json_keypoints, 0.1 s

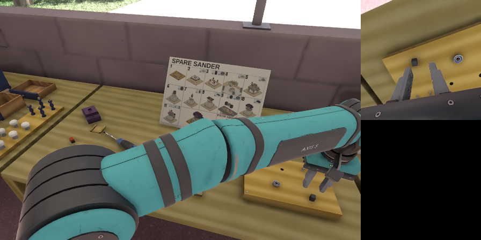R 622 -520 938, 0 1 -100, -5 100 1, 32. Camera 138 -316 1434, 73 32 -60, 41 -91 1
{"arm": {"points": [622.4, -520.4, 1057.9, 623.6, -545.4, 937.8, 620.8, -493.9, 938.1]}}

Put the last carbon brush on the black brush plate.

{"arm": {"points": [623.2, -536.0, 1044.0, 622.8, -561.9, 924.0, 623.8, -510.3, 924.0]}}
